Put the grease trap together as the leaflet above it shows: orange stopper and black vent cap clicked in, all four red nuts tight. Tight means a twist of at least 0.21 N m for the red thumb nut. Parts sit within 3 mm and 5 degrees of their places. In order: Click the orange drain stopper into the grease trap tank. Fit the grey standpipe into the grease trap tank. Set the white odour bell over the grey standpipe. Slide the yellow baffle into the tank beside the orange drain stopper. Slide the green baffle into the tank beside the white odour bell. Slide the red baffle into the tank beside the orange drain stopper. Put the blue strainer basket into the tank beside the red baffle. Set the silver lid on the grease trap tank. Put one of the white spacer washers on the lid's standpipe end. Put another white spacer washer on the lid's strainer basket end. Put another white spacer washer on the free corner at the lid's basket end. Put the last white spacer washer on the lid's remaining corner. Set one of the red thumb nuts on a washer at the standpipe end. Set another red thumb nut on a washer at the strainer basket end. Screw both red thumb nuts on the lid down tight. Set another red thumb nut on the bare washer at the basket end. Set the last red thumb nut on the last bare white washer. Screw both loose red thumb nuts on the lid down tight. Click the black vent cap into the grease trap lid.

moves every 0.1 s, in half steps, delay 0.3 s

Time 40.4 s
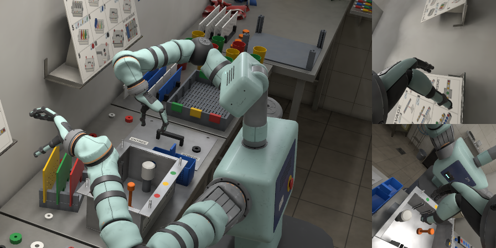C532 R503752646500600498590499457048t513509605i520570606m506570606e536711701 L433712568410540518510559420081t513510603i518411604m503410605e503729477

L584484596446546617500
L594512593444548617500
L598542584439552616500
L596572567434554614500
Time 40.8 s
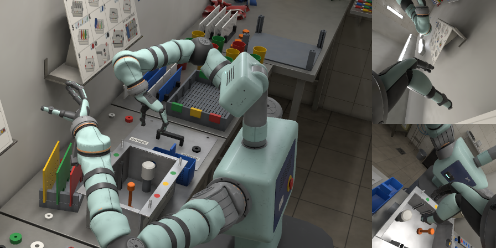C532 R503752646500600498590499457048t513509605i520570606m506570606e536711701 L447699592421468552446498416081t513510603i518411604m503410605e495728483

L583598547432554611500
L565614525429556605500e475468538
L544618502425558598500e478458541
L523612479420558592500e480448549
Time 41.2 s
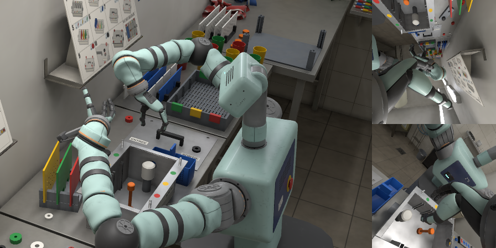C532 R503751647500600498590499457048t513509605i520570606m506570606e536711701 L469714608487461591458419459081t513510603i518411604m503410605e490721490

L502594461416554581500e487440548
L485568445416546569500e492438549
L473538435421538560500e500438547
L465512433425528551500e506436546
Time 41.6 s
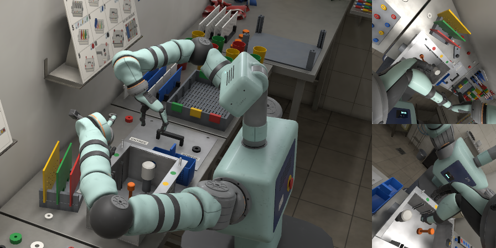C532 R503751646500600498590499457048t513509605i520570606m506570606e536711701 L476738605533518593513402514081t513510603i518411604m503410605e487714496

L464490431430518544500e512438541
L465472433436508538500e517440536
L469460437443502533500
L476454442451498528500
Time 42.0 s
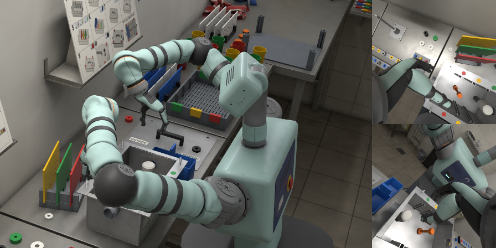C532 R503751647500600498590499457048t513509605i520570606m506570606e536711701 L467747587530582549561444556081t513510603i518411604m503410605e489697507

L483454450460494523500
L488456459467492519500
L492460468474492516500
L497468477481494512500e511484512
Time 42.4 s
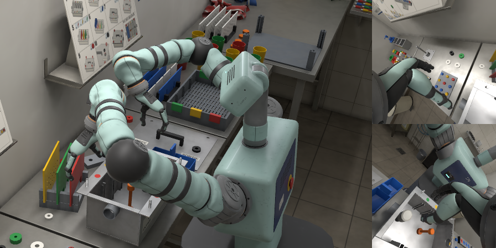C532 R503752647500600498590499457048t513509605i520570606m506570606e536711701 L460739573510598515568482571081t513510603i518411604m503410605e494686512

L501478486489496508500
L503488492
hold
hold
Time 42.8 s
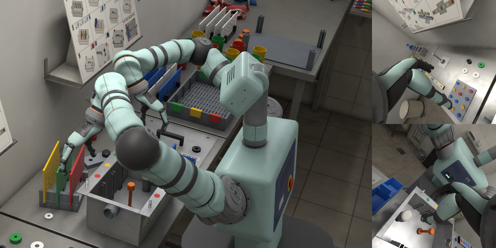C532 R503752647500600498590499457048t513509605i520570606m506570606e536711701 L458732567501600501566499575081t513510603i518411604m503410605e498682514

L503498501
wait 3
L504496500
hold
L504496500
hold
